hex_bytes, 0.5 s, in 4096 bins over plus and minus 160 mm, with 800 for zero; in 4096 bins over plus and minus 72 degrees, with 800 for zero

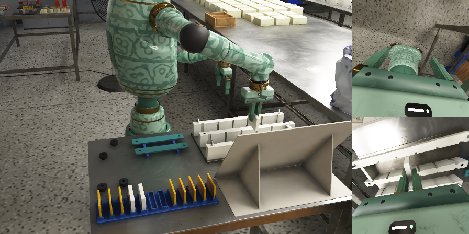R 300 603 1128, 0 100 -1, -97 -1 -23, 11. L 253 708 1664, 0 100 0, 25 0 -97, 110. Base. Camera 1545, 0 47 88, 100 -1 0

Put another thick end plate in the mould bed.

4E62157F3800800800FFF800800800800800800000800800800
